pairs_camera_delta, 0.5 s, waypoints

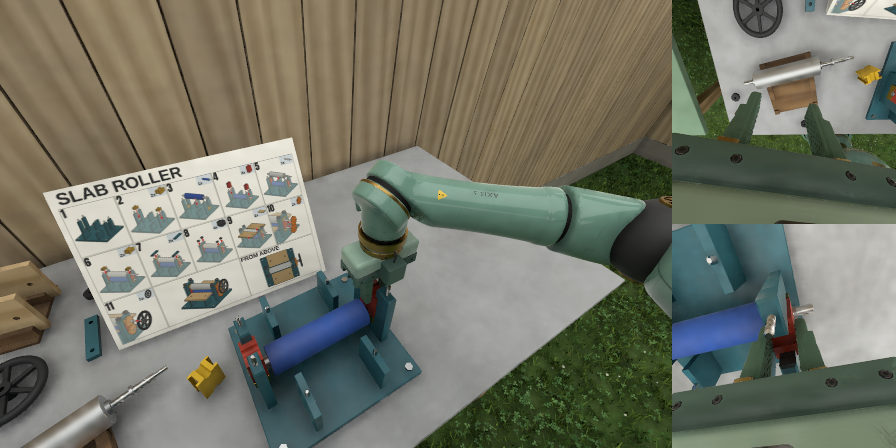R 67 117 537, 1 73 68, 88 -33 35, 25. L -442 107 269, 0 73 68, 96 -19 21, 50. Base. Head -6 43. Camera 565, 0 -73 -68

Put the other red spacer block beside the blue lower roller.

R: position x=+0 y=-9 z=-9 grip=+51 | L: position x=+4 y=+34 z=+15 rotation rx=+0.0 ry=-14.3 rz=-13.4 grip=+26 | base forward=+0 left=+0 turn_left=+0.0
